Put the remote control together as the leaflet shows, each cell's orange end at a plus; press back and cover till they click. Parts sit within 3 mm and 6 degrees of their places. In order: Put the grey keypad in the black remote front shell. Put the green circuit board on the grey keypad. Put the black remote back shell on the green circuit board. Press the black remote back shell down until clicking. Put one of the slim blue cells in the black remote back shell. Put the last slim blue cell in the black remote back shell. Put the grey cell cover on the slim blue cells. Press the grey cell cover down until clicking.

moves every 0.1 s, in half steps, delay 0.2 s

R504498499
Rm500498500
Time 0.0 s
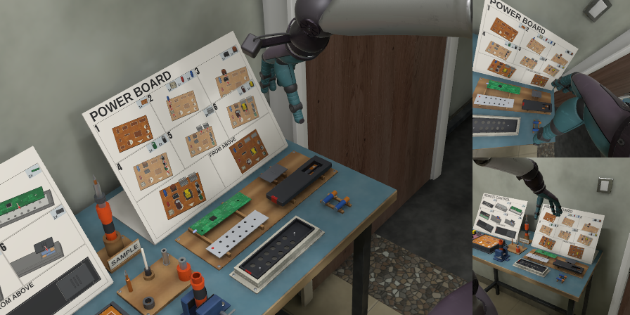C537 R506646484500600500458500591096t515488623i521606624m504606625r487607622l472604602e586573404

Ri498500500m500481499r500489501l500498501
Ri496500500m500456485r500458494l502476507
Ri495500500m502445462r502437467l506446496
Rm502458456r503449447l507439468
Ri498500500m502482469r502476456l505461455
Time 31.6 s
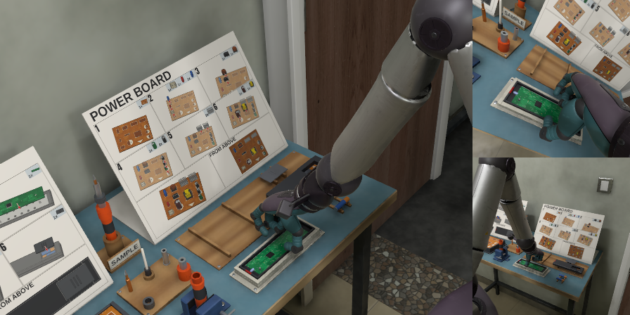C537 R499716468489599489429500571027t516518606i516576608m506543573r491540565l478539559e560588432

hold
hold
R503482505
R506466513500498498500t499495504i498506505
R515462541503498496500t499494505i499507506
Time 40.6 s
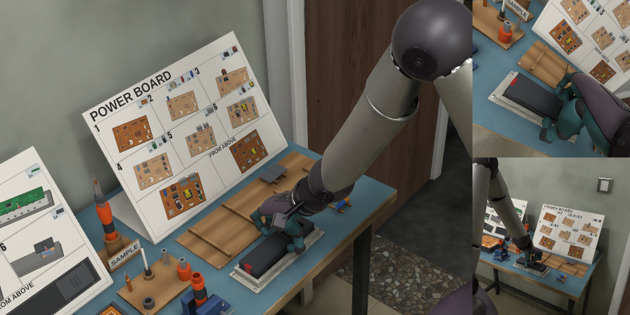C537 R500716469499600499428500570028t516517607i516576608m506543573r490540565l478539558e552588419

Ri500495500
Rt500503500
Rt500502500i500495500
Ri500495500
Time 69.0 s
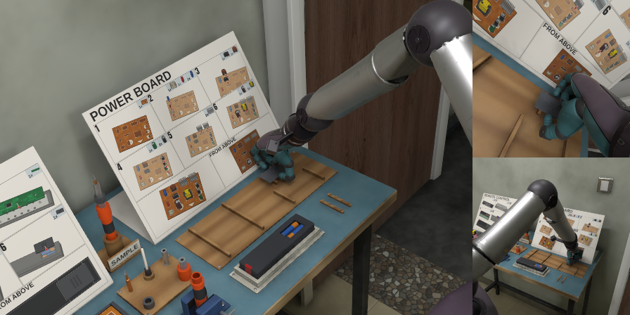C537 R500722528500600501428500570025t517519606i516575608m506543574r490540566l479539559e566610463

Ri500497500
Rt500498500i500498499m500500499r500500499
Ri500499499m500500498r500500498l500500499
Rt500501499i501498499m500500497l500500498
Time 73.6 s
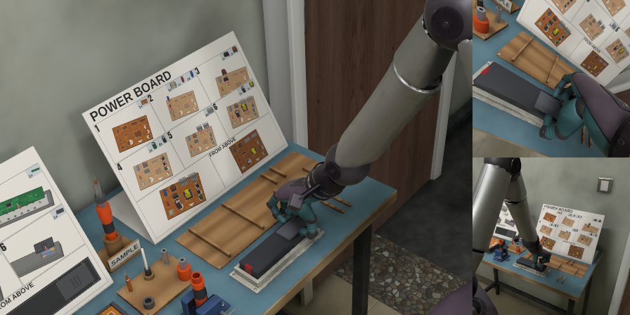C537 R508716477497600496430500571023t517520606i518571608m506543571r490540563l478539557e564588435

R502484498505496497500i499501500m500500502r500500502l500500501
R502484498507496495500t500505500i500495500m500500504r500500503l501500503
R501488496505496495500
R500492498505496497500i500495500
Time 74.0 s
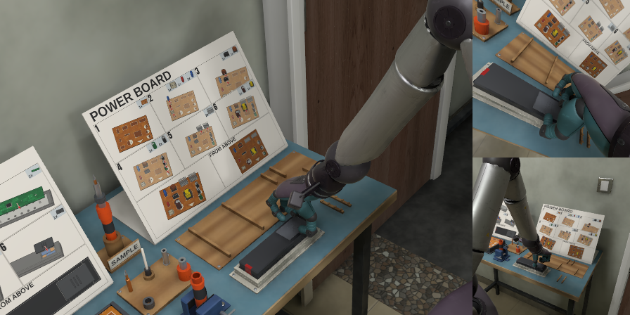C537 R508715477498600498429500570022t517521606i517572608m506543572r490540564l478539557e564586433

Rt500503500i500495500
R502496500i500495500
Rt501502500i501495500
Rt501503500i501495500
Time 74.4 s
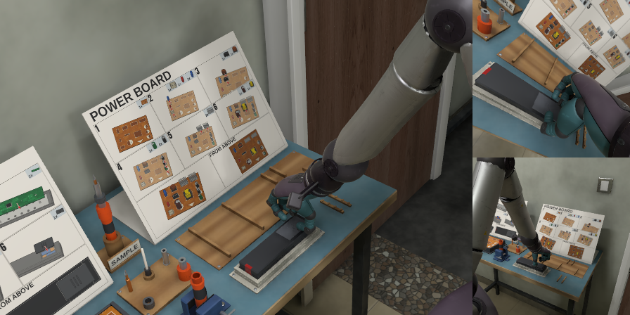C537 R507714477500600500428500569014t517526606i517566608m506543574r490540566l479539559e563586431

Rt501504500i501495500
Rt500504500i500495500
Rt500504500i500495500
Rt500504500i501495500
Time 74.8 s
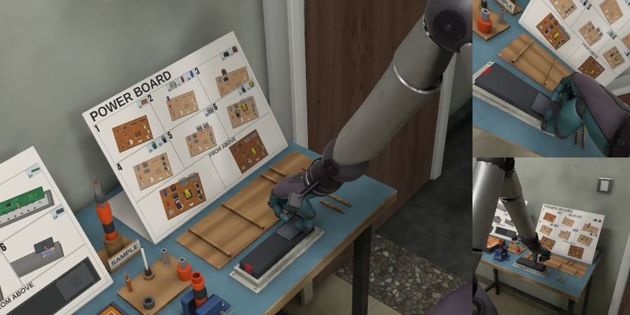C537 R507714477500600500428500569008t518529607i518560608m506543574r490540566l479539559e563586431

Rt500504500i501495500
Rt500504500i501495500
R502502498i500497499
R502504498t500503499
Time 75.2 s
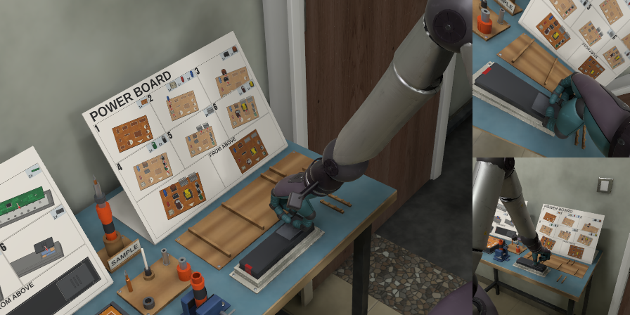C537 R507714477500600500428500569000t518534607i519554608m506543574r490540566l479539559e563586431

R502506498t500504500
R502506498t500504500
R502508500t500504500
R502508500t500501499i500499500
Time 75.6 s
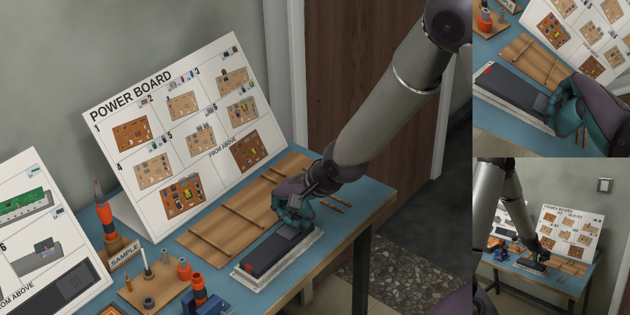C537 R507714477500600500428500569000t518538607i519551608m506543574r490540566l479539559e563586432

R502512500t500502498i500497499m500500498r500500498l500500499
R502514498m500500497r500500497l500500498
R502518498t501503498i501497498m500500497l500500497
R505520497t502511494i502490494m500500497r499500497
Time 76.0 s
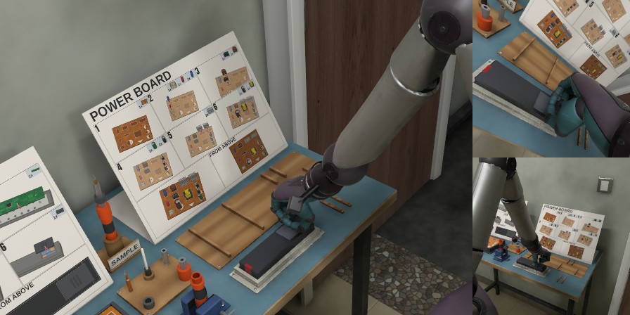C537 R507716477500600500428500569000t517539607i519551608m506543574r490540566l479539559e562587432

R505524497t503519488i504484489m500500497r499500497l500500498
R505528495t503521487i504482487m500500497r500500497l500500498
R505530495m500500497r500500497l501501498
R505532495m500500497r500501497l501501498
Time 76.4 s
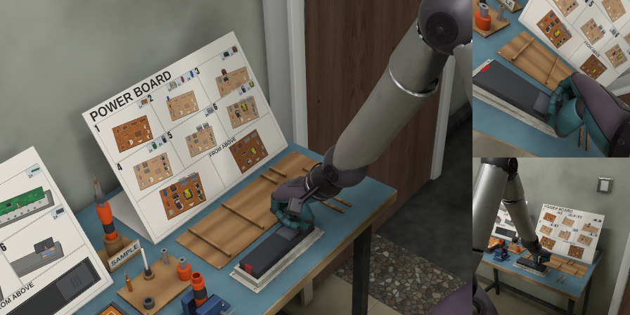C537 R507716478499600501428498569000t518540605i520550606m506543569r490540561l479539556e562588434

Ri504482488m500500497l501501498
Rm500500497r500501498l500500498
Rr500501498l500500498
Rm500501498l500501498
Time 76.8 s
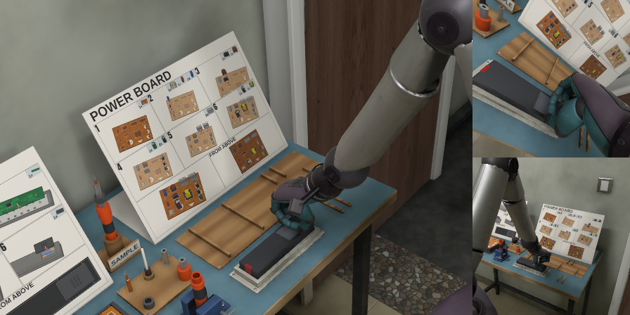C537 R507717478498600502428497569000t518540604i520550605m506544566r490541559l479540553e562588434

Rr500501499l500501499
Rr500501499
R505534493m500501499
Rr499501499
R505538493
hold
R505540495
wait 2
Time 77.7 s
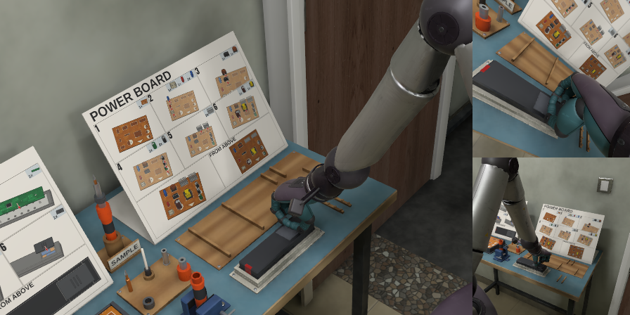C537 R507717478497600502428497569000t518540604i520550605m506545563r490543556l478541551e562588435

R505522493
R505504493t503520489i504483489
R505474493t502510505i500492505m500500502r500499502l500500501
R507442493t498481520i495525521m500498506r500499503l501499503
R515410486t498453517i494552516m500497508r500498508l500499505
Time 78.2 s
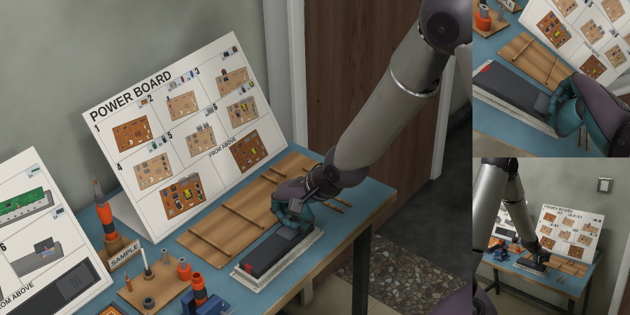C537 R507716478499600500428499569000t517541607i519550608m507545563r490543556l478541551e562587433

R526396476t497453510m500499508r500499505l500499504
R541400462t499466500i501529499m500500506
R551414452t500485498i502511498r500500502l500500502
R551432452
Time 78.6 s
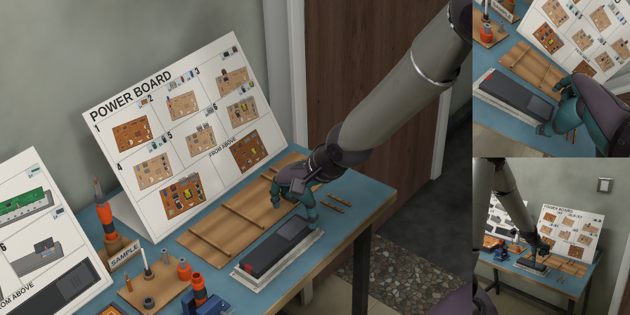C537 R510701474500600501428499569063t515494625i514601625m507543572r490541563l478540556e572579421

R546448455t500497499r500500502
R539462464r500500502l501500501
R529474474
R517486485
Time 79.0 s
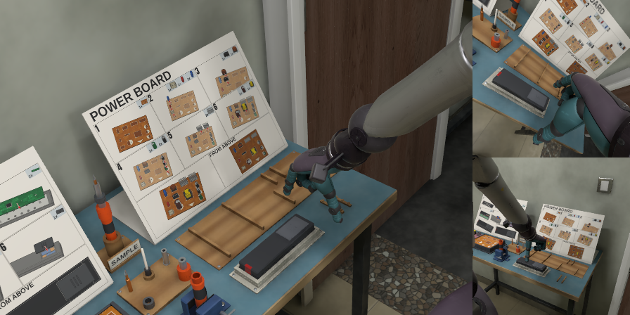C537 R517691467500600501428499569071t515488623i515605624m507543574r490541564l478540558e581575411

R509494493l500499501
hold
hold
Rl501500501
